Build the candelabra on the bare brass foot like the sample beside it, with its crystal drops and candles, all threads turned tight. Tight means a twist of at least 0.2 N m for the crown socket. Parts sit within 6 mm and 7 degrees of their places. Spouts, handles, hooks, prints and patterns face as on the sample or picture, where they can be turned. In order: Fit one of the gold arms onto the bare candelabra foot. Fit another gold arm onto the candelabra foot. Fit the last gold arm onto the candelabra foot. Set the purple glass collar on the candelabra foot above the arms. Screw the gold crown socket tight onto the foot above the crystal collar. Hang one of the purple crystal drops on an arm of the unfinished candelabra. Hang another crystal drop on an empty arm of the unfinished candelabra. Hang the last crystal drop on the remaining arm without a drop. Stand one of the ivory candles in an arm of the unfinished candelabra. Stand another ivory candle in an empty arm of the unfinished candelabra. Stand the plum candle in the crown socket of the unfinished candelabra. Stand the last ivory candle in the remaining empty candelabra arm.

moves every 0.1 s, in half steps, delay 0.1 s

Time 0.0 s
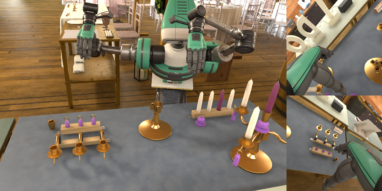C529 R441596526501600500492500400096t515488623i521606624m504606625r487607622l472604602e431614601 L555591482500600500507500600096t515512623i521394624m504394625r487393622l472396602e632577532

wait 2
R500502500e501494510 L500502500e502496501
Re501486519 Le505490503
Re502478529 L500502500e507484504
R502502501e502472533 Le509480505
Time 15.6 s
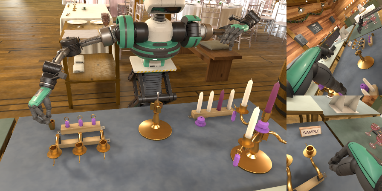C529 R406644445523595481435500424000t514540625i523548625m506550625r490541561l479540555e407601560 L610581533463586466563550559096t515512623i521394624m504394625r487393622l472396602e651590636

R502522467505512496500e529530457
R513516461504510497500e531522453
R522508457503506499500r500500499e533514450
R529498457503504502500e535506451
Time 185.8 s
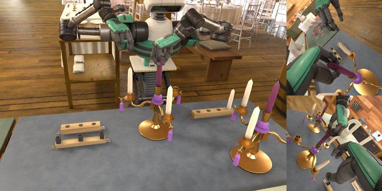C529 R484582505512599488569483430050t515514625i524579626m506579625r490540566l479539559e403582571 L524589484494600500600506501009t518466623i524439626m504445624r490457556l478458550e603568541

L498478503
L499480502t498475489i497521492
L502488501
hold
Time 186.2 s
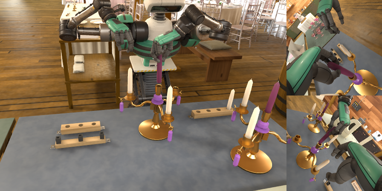C529 R484582505512599488569483430050t515514625i524579626m506579625r490540566l479539559e403582571 L524585484494600501600506501009t518466623i526439626m504446624r490457556l478458550e601567541

L500498500t499474489i494518493
hold
L500500500
L503502502495500504500
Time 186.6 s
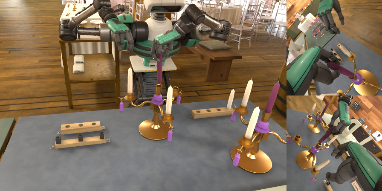C529 R484582505512599488569483430050t515514625i524579626m506579625r490540566l479539559e403582571 L524585484494600501600506501009t516466623i526440626m504445625r490457556l478458550e601566541

L506504501493500508500
L509502500492500509500
L507502499493500508500
L503502499
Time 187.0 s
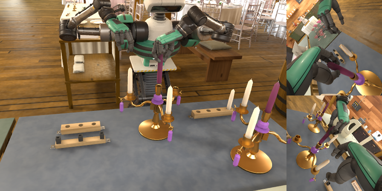C529 R484582505512599488569483430050t515514625i524579626m506579625r490540566l479539559e403582571 L525585484489599496599511500009t516466623i526440626m504445625r490457556l478458550e605568542

L500504500
L498504499
L500506500
L500508500
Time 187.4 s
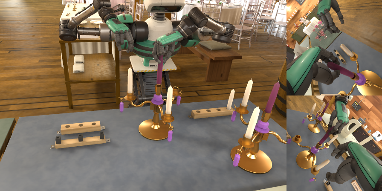C529 R484582505512599488569483430050t515514625i524579626m506579625r490540566l479539559e403582571 L525586484488599495599512500009t516466623i526440626m504445625r490457556l478458550e606570542

L502508501
L499510502
L499510502
L500512500
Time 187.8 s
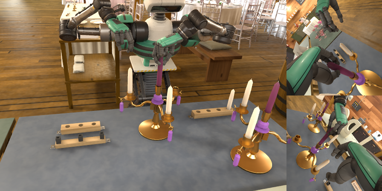C529 R484582505512599488569483430050t515514625i524579626m506579625r490540566l479539559e403582571 L525589484488599495599512500009t516466623i526440626m504445625r490457556l478458550e607571542

L502512501
L502512501
L500516500
L500518500e503502499
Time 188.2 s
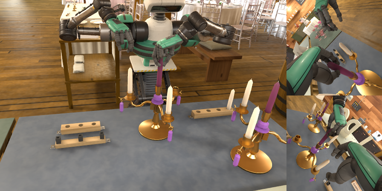C529 R484582505512598488569483430050t515514625i524579626m506579625r490540566l479539559e403582571 L525590484488599495599512500009t516466623i526440626m504445625r490457556l478458550e608572542

L500520500e504504500
L501522498e504508500
L501526498e504508500
L501526498
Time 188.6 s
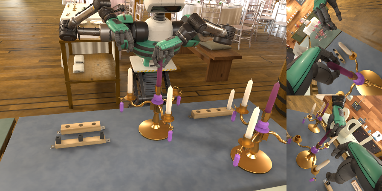C529 R484582505512598488569483430050t515514625i524579626m506579625r490540566l479539559e403582571 L525592484487599495599513500009t516466623i526440626m504445625r490457556l478458550e608572542

L500524500
L500526500
L501526498
L501526498
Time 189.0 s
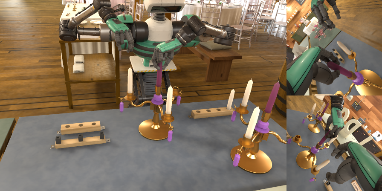C529 R484582505512598488569483430050t515514625i524579626m506579625r490540566l479539559e403582570 L525594484487599495599513500009t516466623i526440626m504445625r490457556l478458550e609573542

L501526498
L500526500
L500530500t502474489
hold
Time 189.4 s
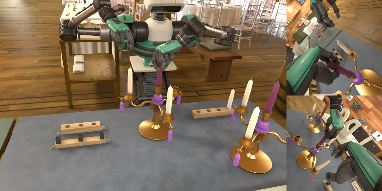C529 R484582505512598488569483430050t515514625i524579626m506579625r490540566l479539559e403582570 L525595484487599494599513500009t516466623i526440626m504445624r490457556l478458550e609574542

L499500497500500500500
L499500497501500498500
hold
hold
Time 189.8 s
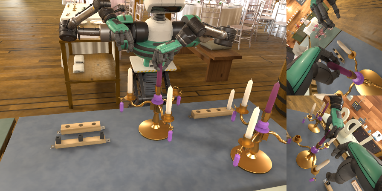C529 R484582505512599488569483430050t515514625i524579626m506579625r490540566l479539559e403582570 L525595484487599494599513500009t516466623i526440626m504445625r490457556l478458550e609574542

hold
hold
L500504500t502477491i496516494m501512494
L500504500501502498500t500490497i498507498m501505498
Lt500501500i500499500m500499500
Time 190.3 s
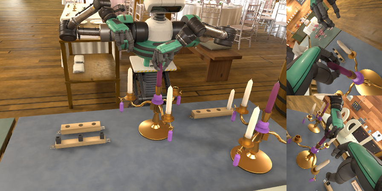C529 R484582505512598488569483430050t515514625i524579626m506579625r490540566l479539559e403582570 L525595484487599494599513500009t517466623i526440626m504445625r490457556l478458550e609574542

L499504502i499499500
Lt499501500i499498500m499498500
Lt499502500i499498500m500497500
Lt499504500i500496499m500494500
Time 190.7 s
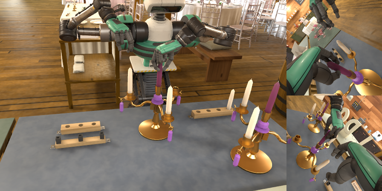C529 R484582505512599488569483430050t515514625i524579626m506579625r490540566l479539559e403582570 L525595484488599495599512500014t517468623i526437627m504443625r490457556l478458550e609574542

Lt499511500i500489498m501486500r500501502l500501501
Lt499515501i499487499m501480500r500502506l501502505
Lt499511501i498490500m502486501r500502505l501503505
Lr500503504l501501506
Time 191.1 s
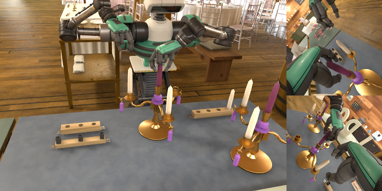C529 R484582505512599488569483430050t515514625i524579626m506579625r490540566l479539559e403582570 L525596484488599495599512499040t515481624i525425625m505426625r490459560l479460553e609574542

Lt500501500i499499500m501500500r500502503
Lr500501503l500500503
hold
L502498501r500500502l500500502
L500484500r500499501
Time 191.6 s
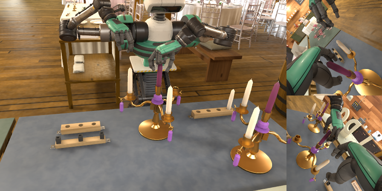C529 R484582505512599488569483430050t515514625i524579626m506579625r490540566l479539559e403582570 L525596484488599495599512500045t515483624i524423625m506423625r490461564l479461559e609574542

L500464500r500499501
L502444501r500499501
L506430501
L532432513501498498500e511464513
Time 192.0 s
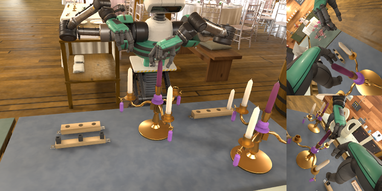C529 R484582505512599488569483430050t515514625i524579626m506579625r490540566l479539559e403582570 L525589484488599495599512500045t515483624i524423625m506423625r490460565l479461560e607571542

L563440526501496498500e542470523
L594454537502494497500e569484536
L613468545502494497500e584496547
L620480549502494497500e587504553
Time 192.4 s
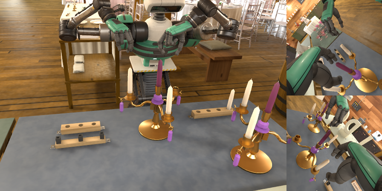C529 R484582505512598488569483430050t515514625i524579626m506579625r490540566l479539559e403582571 L537576489490599495599511502045t515483624i524423625m506423625r490460566l479461560e615565547

L620486549503494495500e579506556
L620494549505496496500e572510559
L620496549505496496500e568514563
L621500550503494495500e563514567
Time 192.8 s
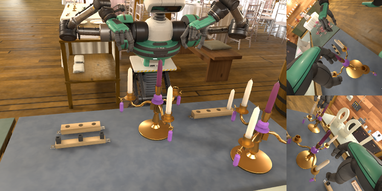C529 R484582505512598488569483430050t515514625i524579626m506579625r490540566l479539559e403582571 L562573499492600496599508507045t515483624i524423625m506423625r490460566l479461560e632567559

L621500550503494495500e557514571
L621502550505494496500
L620510549505496496500
L611536544503496495500
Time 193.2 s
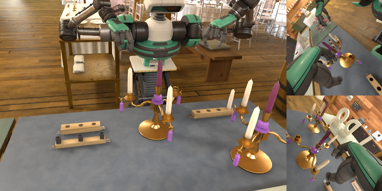C529 R484582505512598488569483430050t515514625i524579626m506579625r490540566l479539559e403582571 L588573509495600497599505511045t515483624i524423625m506423625r490460566l479461560e645570574

L599564540503496495500
L583590532504496497500
L567604528504496497500e524532571
L557612525e518526570
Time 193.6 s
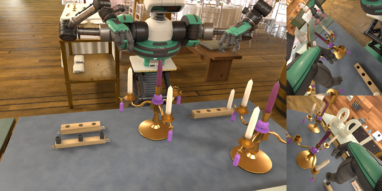C529 R484582505512599488569483430050t515514625i524579626m506579625r490540566l479539559e403582571 L609585518498600498599503515045t515483624i524423625m506423625r490460566l479461560e652578589

L554614523501498498500
L554614523501498498500
L554614523501498498500
L550604521501498498500
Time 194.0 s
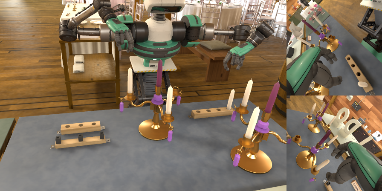C529 R484582505512598488569483430050t515514625i524579626m506579625r490540566l479539559e403582570 L621610523499600500599501517045t515483624i524423625m506423625r490460566l479461560e655583603

L543590517501498498500
L528570511
L512552507
L503528502
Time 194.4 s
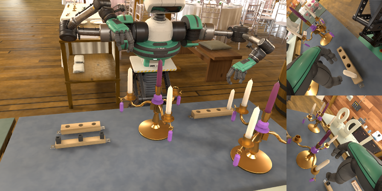C529 R484582505512599488569483430050t515514625i524579626m506579625r490540566l479539559e403582570 L630629527500600500598500518045t515483624i524423625m506423625r490460566l479461560e656586610

L500510500
L500500500
hold
hold
hold
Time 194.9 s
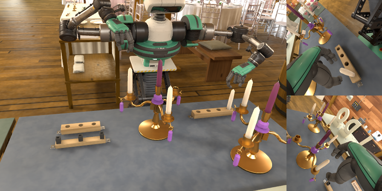C529 R484582505512599488569483430050t515514625i524579626m506579625r490540566l479539559e403582570 L631633527500600500598500518045t515483624i524423625m506423625r490460566l479461560e656586610

L497518501t500496500i500505500m500504500
L496540503t500495500
L496556503i500505500m500504500
L499558502t500496500i500505500m500504500
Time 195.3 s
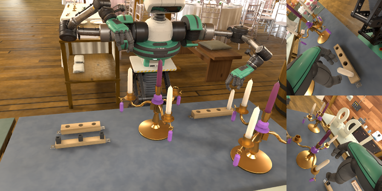C529 R484582505512599488569483430050t515514625i524579626m506579625r490540566l479539559e403582570 L630639527500600500598500518038t515480624i524427625m506427625r490460566l479461560e656587610

L499554502t500496500i500505500m500504500
L499544502i500505500m500504500
L500524500t500496500i500505500m500504500
Lt500496500i500505500m500504500
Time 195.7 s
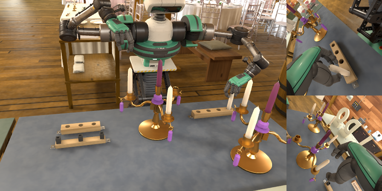C529 R484582505512599488569483430050t515514625i524579626m506579625r490540566l479539559e403582570 L630649527500600500598500518028t515476624i524433625m506432625r490460566l479461560e655589610

Lt500496500i500505500m500504500
Lt500496500i500505500m500504500
Lt500496500i500505500m500504500
Lt500496500i500506500m500504500
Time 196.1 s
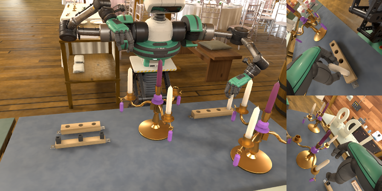C529 R484582505512599488569483430050t515514625i524579626m506579625r490540566l479539559e403582570 L630649527500600500598500518019t515471624i524439626m506437625r490460566l479461560e655589610

Lt500501500i500501500m500504501
Lm500504500
Lm500505500
Lm500503500
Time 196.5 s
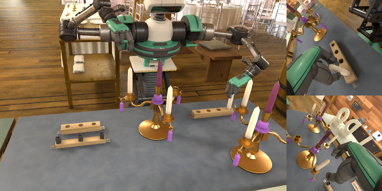C529 R484582505512599488569483430050t515514625i524579626m506579625r490540566l479539559e403582570 L630649527500600500598500518017t515473625i524440626m506441626r490460566l479461560e655589610

Lt501487497i499507498m500504498r500500499l500500499
Lt501481495i498509497m500505497r500500497l501500497
Lt501481495i498509497m500506497
Lt501480494i498510496m500508496r500500497l501500497
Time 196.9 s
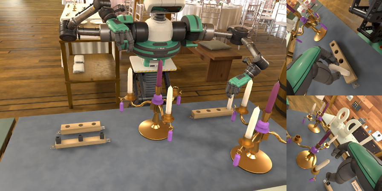C529 R484582505512599488569483430050t515514625i524579626m506579625r490540566l479539559e403582570 L630649527500600500598500518013t515470624i524441626m506443625r490460564l479461558e655589610

Lt502478492i498512495m499510495r500500497l500500497
hold
L500496500r500500497l500500498
L500480500t502479493i497512496l500499498
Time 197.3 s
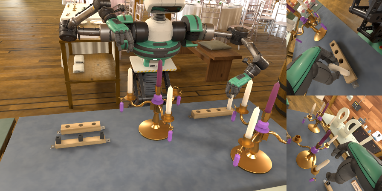C529 R484582505512599488569483430050t515514625i524579626m506579625r490540566l479539559e403582570 L630649527500600500598500518012t515469624i524442625m506443625r490460561l479461555e655589610

L500458500r500499497l500499498
L497442498
L488432498501502498500m500509495l500499498
L462428490500510500500t502476491i497515494m500511494r499499499
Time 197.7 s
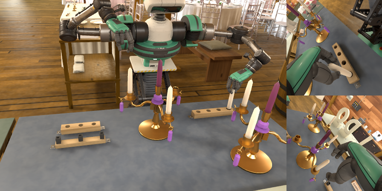C529 R484582505512599488569483430050t515514625i524579626m506579625r490540566l479539559e403582570 L630640527500600500598500518012t515469624i524441626m505443625r490459558l479459553e656588610

L431430484499516502500t502474490i497516494m500512494e500490468
L404434479501522503500t503471488i497517493m500513493r500499499l500499499e496490445
L390438475501528503500r500499499e493494427
L384442474501530503500e486496414
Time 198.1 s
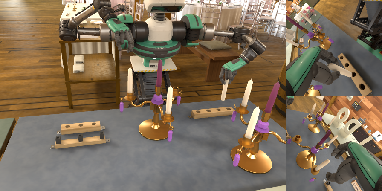C529 R484582505512599488569483430050t515514625i524579626m506579625r490540566l479539559e403582571 L614626523499600500600501505012t515469624i524442626m506443625r490458557l478458551e655586604

L382444473501528503500r500499499e478494408
L382440473501528503500e470488403
L384442474501528503500e459484397
L384442474501530503500e451482399
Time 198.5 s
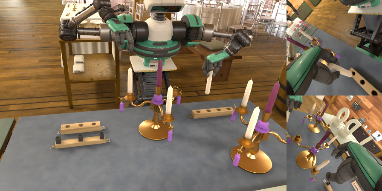C529 R484582505512599488569483430050t515514625i524579626m506579625r490540566l479539559e403582571 L589613518498600501599502483012t515469624i525442626m506443625r490457556l478458551e651584584

L382442473500530504500e439478400
L384442474501528503500e429472405
L386442475501526503500
L396448476501526503500
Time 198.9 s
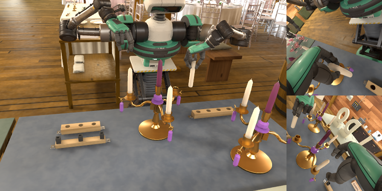C529 R484582505512599488569483430050t515514625i524579626m506579625r490540566l479539559e403582570 L564601512497600503593504463012t515469624i525442626m506443625r490457556l478458551e638580563

L411460480501522503500
L444492489499514502500
L477520496
L496522500e502506501
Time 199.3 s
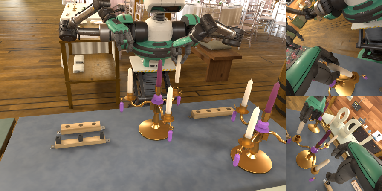C529 R483582505512599488569483430050t515514625i524579626m506579625r490540566l479539559e403582570 L548596509497600504587505450012t515469624i525442626m506443625r490457556l478458551e623576549

L502508501499500502500e503498502
hold
L500500500
L500500500i496518492
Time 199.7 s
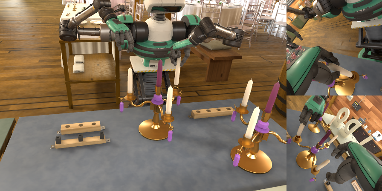C529 R484582505512599488569483430050t515514625i524579626m506579625r490540566l479539559e403582570 L548598509496600503587505450012t515469624i525442626m506443625r490457556l478458551e623577549

L503510499499500502500
L503518499496500503500
L503512499496500503500
L500504500
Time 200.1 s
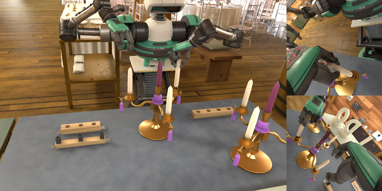C529 R484582505512599488569483430050t515514625i524579626m506579625r490540566l479539559e403582570 L548601508495600502586505450011t515469624i526443625m506443625r490457556l478458551e624578550

hold
hold
L500498500
L500496500
L498496499499500502500t505472488
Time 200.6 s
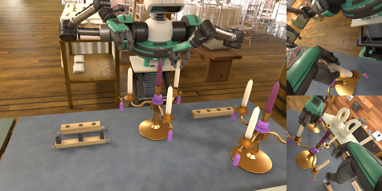C529 R484582505512599488569483430050t515514625i524579626m506579625r490540566l479539559e403582570 L548601508494600501586506450011t514469624i526443625m506443625r490457556l478458551e624578550

L497498501
L499502502
L502506501
L502510501
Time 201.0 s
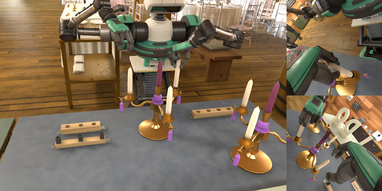C529 R484582505512599488569483430050t515514625i524579626m506579625r490540566l479539559e403582570 L548601508494600501586506450011t515468624i526443625m506443625r490457556l478458551e624579550

L500512500
L500510500
L500510500
L500510500t506472489i494518492
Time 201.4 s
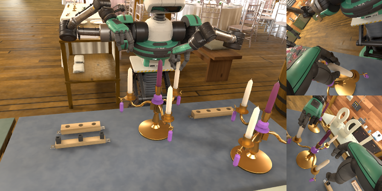C529 R484582505512599488569483430050t515514625i524579626m506579625r490540566l479539559e403582570 L548604508494600501586506450011t515468624i526443625m506443625r490457556l478458551e625580550

L499512502
L500514500
L500516500
L500518500
